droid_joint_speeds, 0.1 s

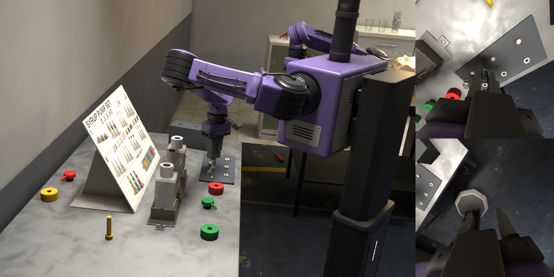R joints 81 80 119 137 -27 -132 108, 340 -269 262, 0 0 -100, -2 -100 0, 52. L joints 104 36 59 118 -69 -76 90, 402 103 69, 0 0 -100, -19 -98 0, 18. Torso joints 762. Base. Camera -546 1337 705, 58 -73 -35, -76 -64 8

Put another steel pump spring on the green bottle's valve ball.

[0.02, -0.01, 0.00, -0.02, 0.04, -0.03, 0.02, 0.45, 0.57, 0.78, 0.05, 0.41, 0.58, -0.55, -0.26, 0.87, -0.007, 0.000, 0.000, 0.00]
